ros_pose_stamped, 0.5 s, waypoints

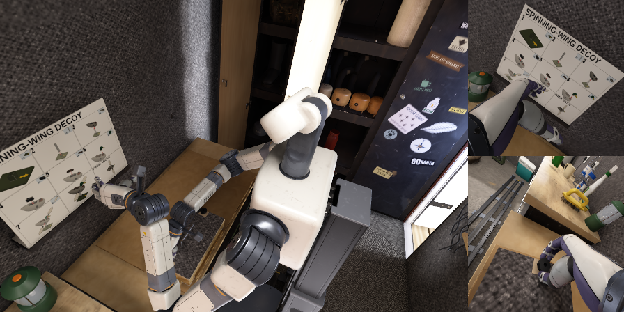R 399 150 848, 0 0 -100, 26 97 0, 23, tips 12 26 124, 24 63 125, 7 65 125, -9 40 59, -21 40 54. L 559 135 1221, 60 -72 -36, -77 -63 -3, 96, tips 15 12 123, 21 -106 124, 4 -106 125, -13 -107 122, -28 -104 102. Base. Camera 16 535 1841, 27 -71 -65, -91 -41 7
right_pose: {position: {x: 0.3988, y: 0.1504, z: 0.8480}, orientation: {x: -0.130, y: -0.991, z: -0.002, w: 0.002}}
right_gripper: {position: 0.0227}
right_thumb: {thumb_x: 0.0115, thumb_y: 0.0261, thumb_z: 0.1236}
right_index: {index_x: 0.0239, index_y: 0.0627, index_z: 0.1246}
right_middle: {middle_x: 0.0068, middle_y: 0.0648, middle_z: 0.1252}
right_ring: {ring_x: -0.0094, ring_y: 0.0397, ring_z: 0.0595}
right_little: {little_x: -0.0211, little_y: 0.0396, little_z: 0.0540}
left_pose: {position: {x: 0.5594, y: 0.1352, z: 1.2211}, orientation: {x: 0.742, y: -0.358, z: 0.517, w: 0.233}}
left_gripper: {position: 0.0960}
left_thumb: {thumb_x: 0.0150, thumb_y: 0.0120, thumb_z: 0.1231}
left_index: {index_x: 0.0211, index_y: -0.1056, index_z: 0.1242}
left_middle: {middle_x: 0.0040, middle_y: -0.1062, middle_z: 0.1253}
left_ring: {ring_x: -0.0126, ring_y: -0.1069, ring_z: 0.1215}
left_little: {little_x: -0.0282, little_y: -0.1044, little_z: 0.1022}
base: {forward: 0.0000, left: 0.0000, turn_left: 0.000}

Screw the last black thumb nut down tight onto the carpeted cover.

right_pose: {position: {x: 0.4001, y: 0.1495, z: 0.8492}, orientation: {x: -0.357, y: -0.934, z: -0.003, w: -0.001}}
right_gripper: {position: 0.0071}
right_thumb: {thumb_x: 0.0212, thumb_y: 0.0531, thumb_z: 0.1154}
right_index: {index_x: 0.0220, index_y: 0.0525, index_z: 0.1211}
right_middle: {middle_x: 0.0050, middle_y: 0.0503, middle_z: 0.1183}
right_ring: {ring_x: -0.0104, ring_y: 0.0407, ring_z: 0.0575}
right_little: {little_x: -0.0214, little_y: 0.0417, little_z: 0.0512}
left_pose: {position: {x: 0.5593, y: 0.1351, z: 1.2212}, orientation: {x: 0.742, y: -0.358, z: 0.517, w: 0.233}}
